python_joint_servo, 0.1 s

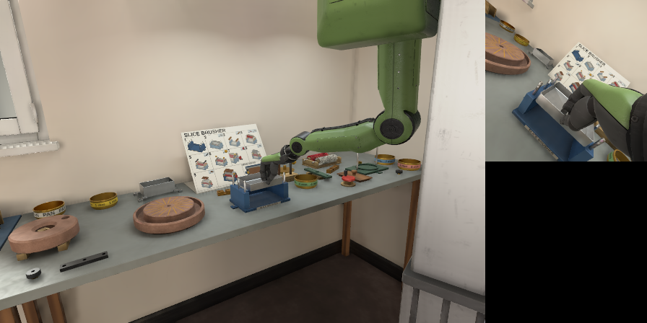R joints -8 10 88 -28 11, 484 -237 104, 27 -4 -96, 96 -9 27, 0, tips 16 42 124, 21 54 125, 4 51 124, -12 49 121. Torso joints 933. Base. Camera -135 545 438, 67 -70 -25, -73 -68 -5
arm.servo_j([-0.133, 0.173, 1.534, -0.487, 0.195])
arm.gripper.move(0.000)
arm.move_thumb(0.016, 0.042, 0.124)
arm.move_index(0.021, 0.054, 0.125)
arm.move_middle(0.004, 0.051, 0.124)
arm.move_ring(-0.012, 0.049, 0.121)
torso.move(0.933)
base.move(0.000, 0.000, 0.000)

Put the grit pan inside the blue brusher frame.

arm.servo_j([-0.116, 0.165, 1.453, -0.426, 0.184])
arm.move_thumb(0.012, 0.077, 0.103)
arm.move_index(0.019, 0.026, 0.109)
arm.move_middle(0.006, 0.033, 0.112)
arm.move_ring(-0.012, 0.047, 0.120)
